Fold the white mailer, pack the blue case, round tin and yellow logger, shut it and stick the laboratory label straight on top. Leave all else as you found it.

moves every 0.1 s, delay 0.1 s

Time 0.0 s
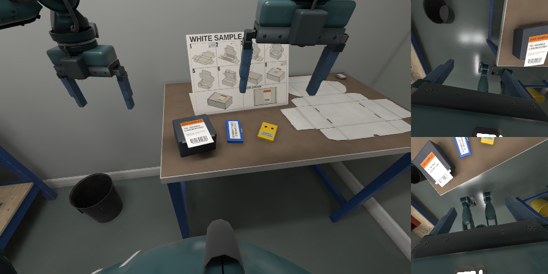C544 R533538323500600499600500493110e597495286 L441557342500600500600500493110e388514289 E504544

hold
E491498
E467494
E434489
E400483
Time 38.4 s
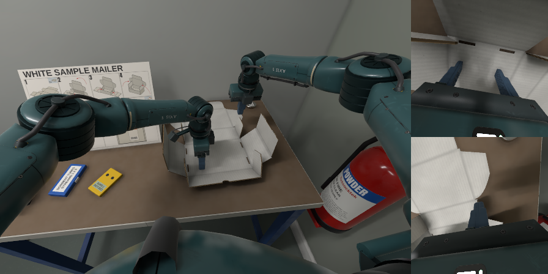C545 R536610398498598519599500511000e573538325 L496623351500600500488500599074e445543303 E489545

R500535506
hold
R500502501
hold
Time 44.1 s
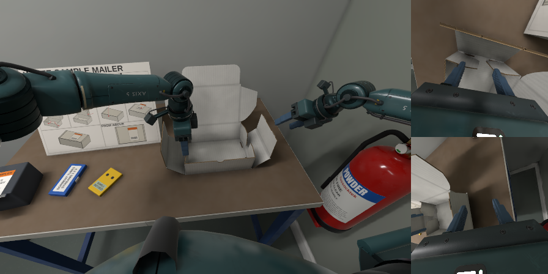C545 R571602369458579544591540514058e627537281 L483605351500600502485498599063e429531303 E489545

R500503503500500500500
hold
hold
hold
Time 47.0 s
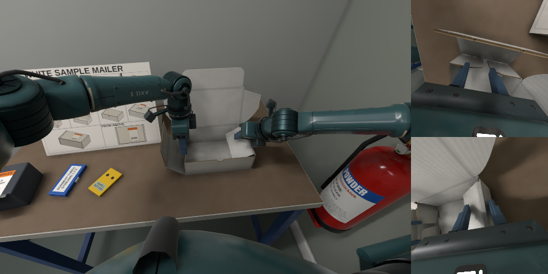C545 R535612364478580556597519511038e610540305 L482607350501600492491508599045e432534303 E489545

R501525502501500481494
R502517502500500488500
R501511501499500495490
R503508501498500499490
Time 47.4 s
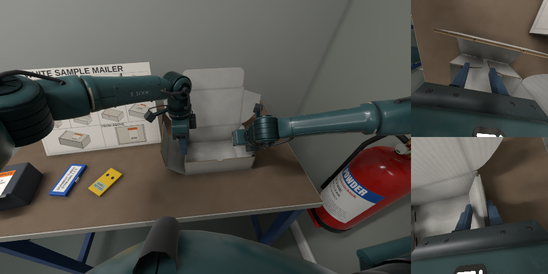C545 R536617365493581558599501511028e604541310 L482607350501600491491509599044e432534303 E489545

R504506501498500501490
R505505501498500501490
R505504501498500500490
R504504501499500500490
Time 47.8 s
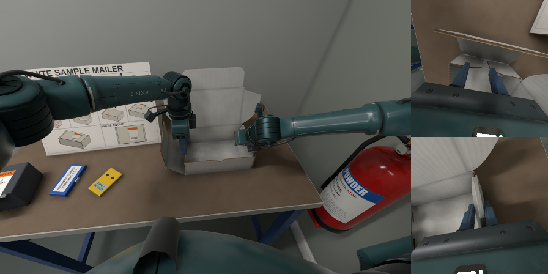C545 R537617365492581558599502511017e605541309 L482607350501600491491509599044e432534303 E489545

R503504501499500500491
R502504501499500499492
R500504501499500499494
R500503501499500500495
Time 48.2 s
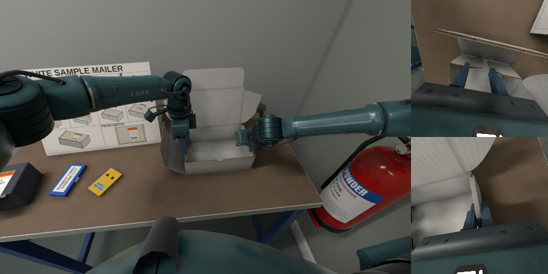C545 R538617365492581558599501512009e606541309 L482607350501600491491509599044e432534303 E489545

R500503501499500499495
R500503501502500496495
R500502502505500492500
R501501503508500489500
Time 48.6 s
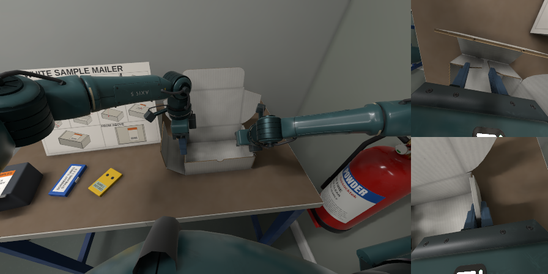C545 R538617365494581559599498512009e605541309 L482607350501600490491510599043e432534303 E489545

R501501503510501488500
hold
hold
R501504502504502494511
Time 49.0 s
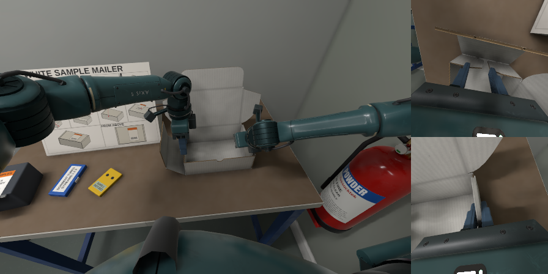C545 R538616365498578563599492513010e604541310 L482607350501600490491510599043e432534303 E489545

R503505503504502493500
R505505503505502493500
R505507503
R505511503501501497500
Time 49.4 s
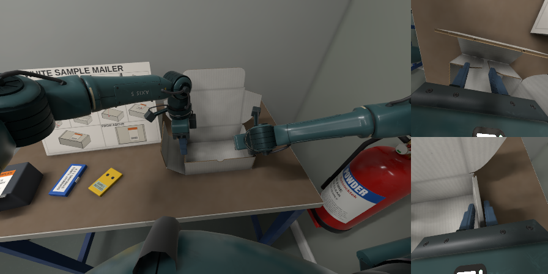C545 R539617365502574567598486512021e602543311 L482607350501600490491510599044e432534303 E489545

R504516504
R504522504
R504522504
hold
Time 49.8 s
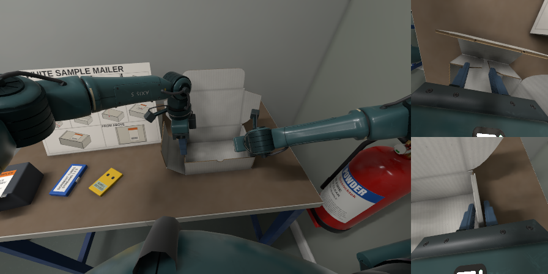C545 R539619366503575566598485512021e601544313 L482607351501600491491509599044e432534304 E489545

hold
hold
hold
hold
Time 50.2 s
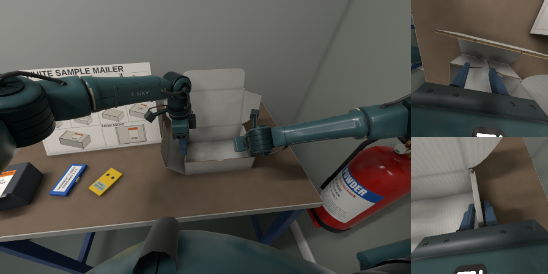C545 R539619366504576565598485512021e601543313 L482607351501600491491509599044e432534304 E489545

R504520508
R503523510
hold
hold
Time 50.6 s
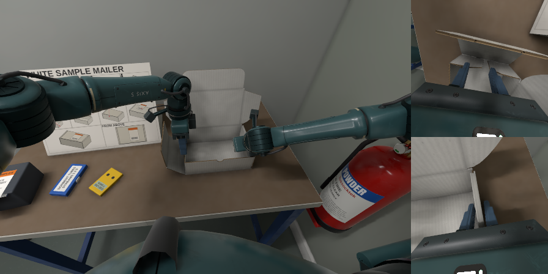C544 R539620366503576564598485513021e601544313 L482607351501600491491509599045e432535304 E489545

R504522511
R504522511
R504519510 L500511504500501500495
R503507507502501501500 L500512504501501500500
R502494504501502503500 L500511503503500501500
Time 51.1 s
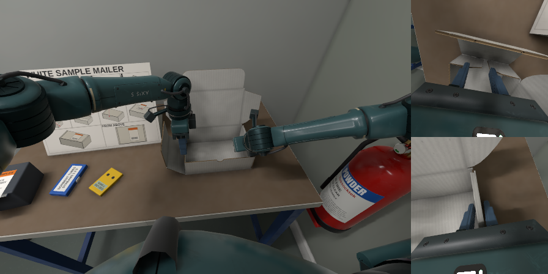C545 R539620366503577564598485513021e601543313 L482607351501600491491509599044e432535304 E489545

R501492503e504493498
R501495503502501502491e504495498
R498499501497500507500e505497496
R496501500492500511500
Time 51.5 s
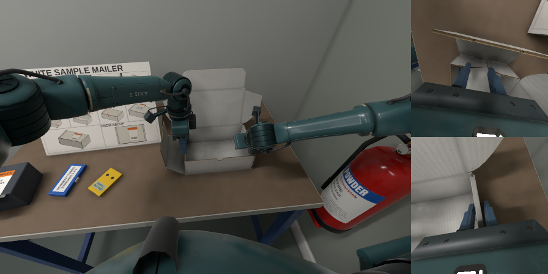C545 R539617365501578563599489512013e603541310 L482607351500600494491506599039e431533303 E489545

R497501500493500509500
hold
hold
R500501501500500500494
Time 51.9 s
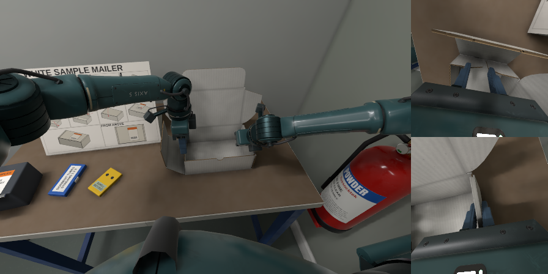C545 R538617364493582557599500512012e605540309 L482607351500600494491506599039e431533302 E489545

R501501501500500500494
R500501500500500500495
hold
hold
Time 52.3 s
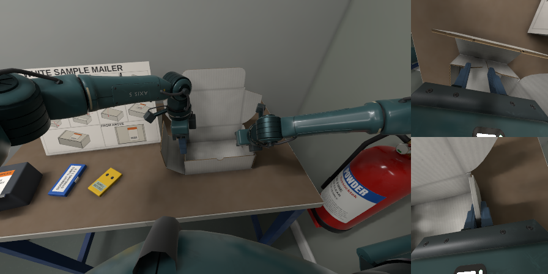C545 R538617364494582557599500511008e605540309 L482607350500600494491506599039e431533302 E489545

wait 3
R500501501500500499500
R500501501503500496500
R501500502507499491500
R502499503510499488500
R502500503511500486500
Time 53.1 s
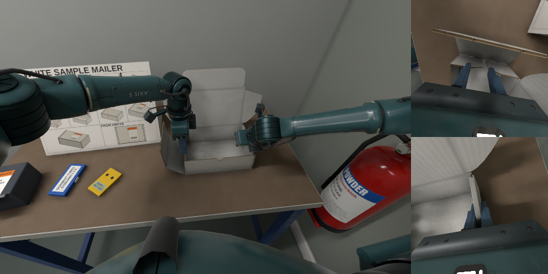C545 R538616365496580560599495513009e604540310 L482607351500600494491506599039e431533302 E489545

R502502503509502488500
hold
hold
R503505503504502494510
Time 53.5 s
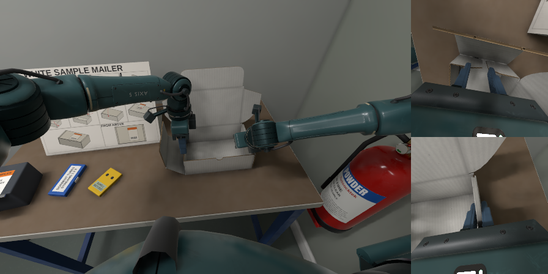C545 R538616365500577564598489514011e603540311 L482607351500600494491506599039e431533303 E489545

R504506503504502495500
R504508503
R504510503
R503515503
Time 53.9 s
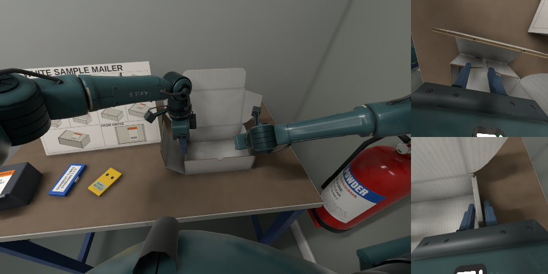C545 R539617365503575566598486513021e602542311 L482607351500600494491506599039e431533303 E489545

R503520503
R503521503
hold
hold
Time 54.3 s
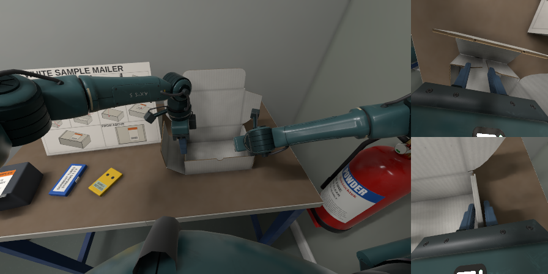C545 R539619366503575566598485513021e601543312 L482607351501600495491505599039e431534303 E489545

hold
R502505503502501500500
R501495501500501501513
R499494499496502501500
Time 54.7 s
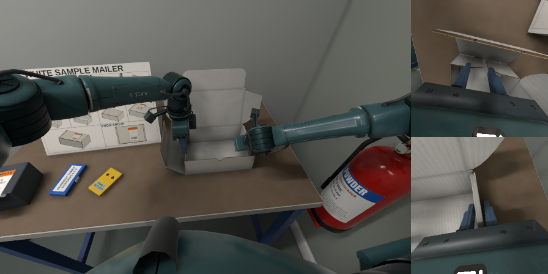C545 R539618365503577564598486513021e602542312 L482607351500600494491506599039e431533303 E489545

R497496497490502500516
R496500495485502499500
R496502494483502499507
R497503493483502500500
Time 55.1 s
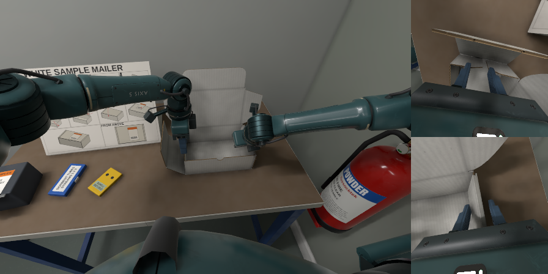C545 R538617363505586550598487512045e599538313 L482607351500600494491506599039e431533302 E489545

R497505493483502500506
R497507492483502499500
R496508493483502499500
R496509493483501500500e487498508
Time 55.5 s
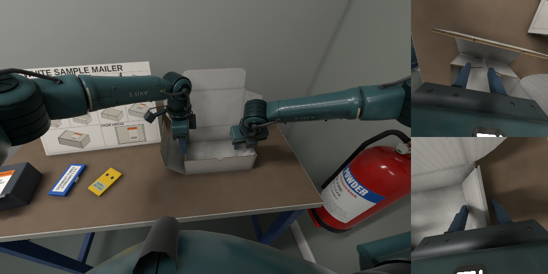C545 R537619360507596528599489511054e595538316 L482607351500600494491506599039e431533302 E489545

R496509493484501500500e487500507 Le501502500
R498505496489501500500
R499503499
hold
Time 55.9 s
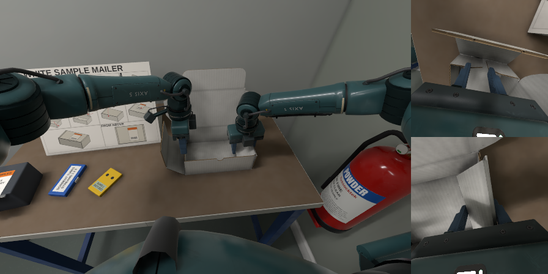C545 R536621357507599510599492512054e592538318 L482607351500600494491506599039e431533302 E489545

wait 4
R500502501
hold
hold
hold
R502501504507500500496
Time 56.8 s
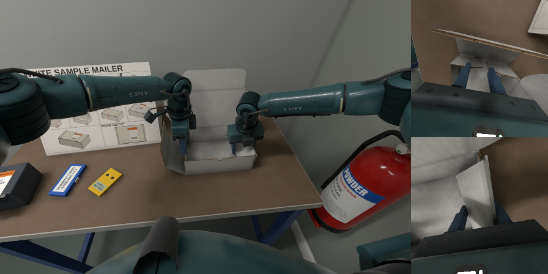C545 R536622357507599510599492511054e592538318 L482607351500600494491506599039e431533302 E489545

R504500507513499501500
R504498509516498503496
R504496510517499503500
R504496510517499502496
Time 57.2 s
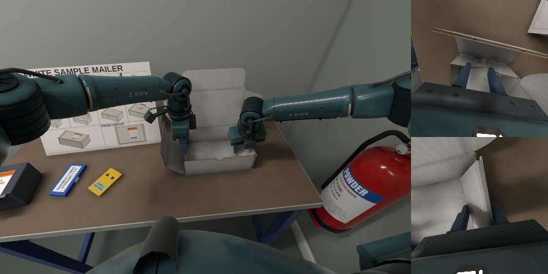C545 R537621360504596527599492512047e597538315 L482607351500600494491506599039e431533302 E489545

R504497510517499502500
R504497509517499503496
R504497508516499503500
R502498506510499501496
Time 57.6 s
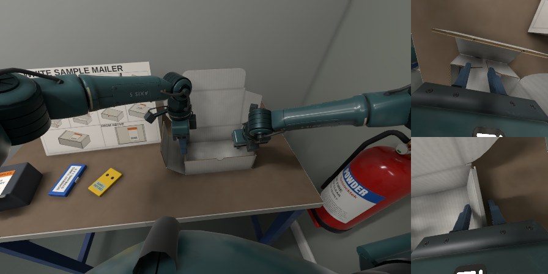C545 R538620363500587550599493511039e602540311 L482607351500600494491506599039e431533302 E489545

R501500503
R500501501500500500496
R501502501500500500500
R500502501500500500496
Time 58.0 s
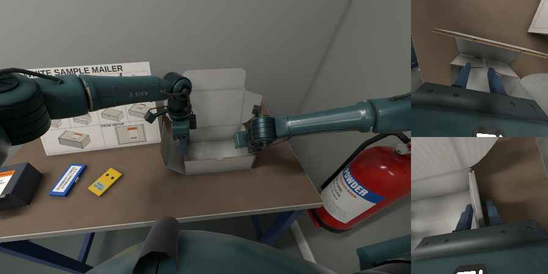C545 R539619364499584555599493511031e603540311 L482607351501600494491506599039e431533302 E489545

hold
R500501501500500500496
hold
R501501501500500500496
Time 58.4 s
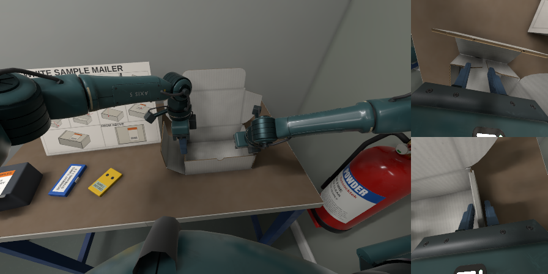C545 R539619364499583555599493511024e603540311 L482607351501600494491506599039e431533302 E489545

hold
R500501501499500500496
hold
R500500501500500499496
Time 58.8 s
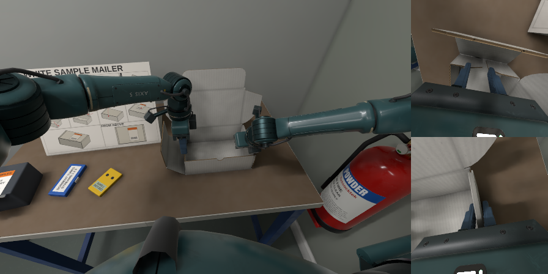C545 R539619364499584555599494512016e603540311 L482607351501600494491506599039e431533302 E489545

hold
R500501501500500500496
hold
hold
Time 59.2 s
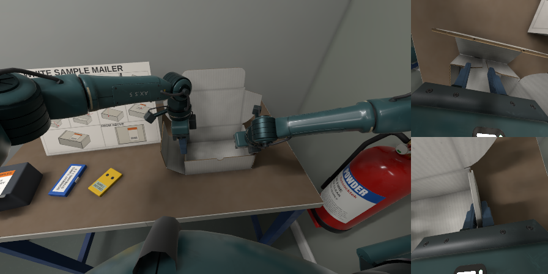C545 R538619364498584555599494512010e603540311 L482607351500600494491506599039e431533303 E489545

R501502501500501498497
R501502501500501496500
R502505501501501494500
R502511502
